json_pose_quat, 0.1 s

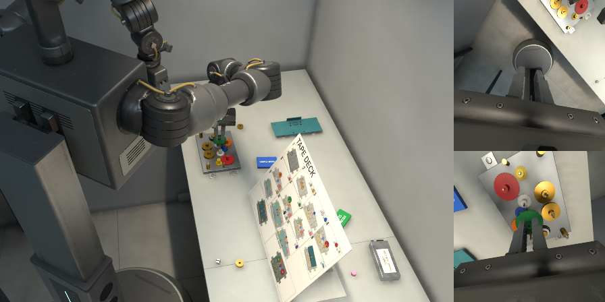R 520 -151 75, -1 0 -100, -48 88 0, 11. L 371 5 314, 0 0 -100, -34 -94 0, 19. Base. Camera -530 -716 1231, 62 32 -72, 46 -89 1
{"right": {"position": [0.520, -0.151, 0.075], "rotation": [0.003, 0.245, -0.969, -0.001], "gripper": 0.011}, "left": {"position": [0.371, 0.005, 0.314], "rotation": [0.001, -0.985, 0.172, 0.001], "gripper": 0.019}, "base": [0.000, 0.000, 0.000]}

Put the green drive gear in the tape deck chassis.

{"right": {"position": [0.557, -0.138, 0.077], "rotation": [-0.001, 0.245, -0.969, 0.000], "gripper": 0.000}}
